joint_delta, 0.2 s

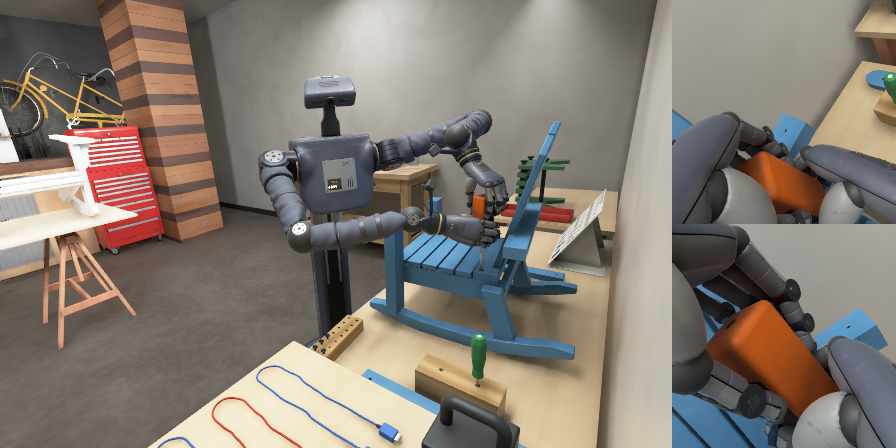R joints 58 0 -71 78 36 -22 99, 543 283 351, -17 95 -26, 98 18 1, 10, tips 16 35 122, 21 63 123, 4 58 122, -12 62 121, -28 63 110. L joints 121 55 -114 114 71 -68 68, 552 242 401, 1 2 -100, -100 -9 -1, 36, tips 16 -21 124, 22 -72 125, 4 -72 125, -13 -73 122, -27 -69 109. Torso joints 720. Base. Camera 1236 -391 664, -91 29 -30, 33 94 -7

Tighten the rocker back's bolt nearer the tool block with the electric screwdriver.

R506500494491510505497490t501523491i499486496m500498499r500494498l500500500 L489498494498490503510485t506468490i498518495m500511497r500504499l500500500 B500500500
